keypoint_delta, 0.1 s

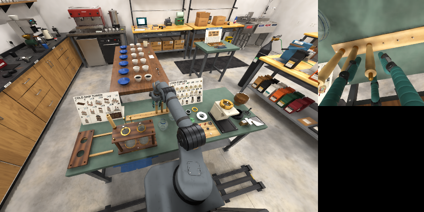R -29 815 774, -5 98 21, -71 11 -69, 56. Base. Camera 952, 0 73 68, 100 0 0

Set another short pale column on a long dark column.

R500500500472504472529496528
